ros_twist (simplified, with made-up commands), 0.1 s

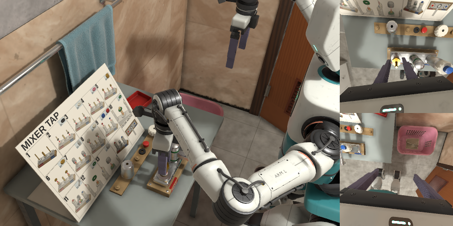R 389 -86 269, 0 0 -100, 0 -100 0, 128. L 444 354 100, 0 0 -100, 24 -97 0, 42. Camera 167 950 942, 30 -66 -69, -89 -45 4

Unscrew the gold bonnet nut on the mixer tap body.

right_twist: {linear: {x: 0.000, y: 0.000, z: 0.000}, angular: {x: 0.00, y: 0.00, z: 0.00}}
right_gripper: {position: 0.128}
left_twist: {linear: {x: 0.000, y: 0.000, z: 0.000}, angular: {x: 0.00, y: 0.01, z: -0.17}}
left_gripper: {position: 0.042}
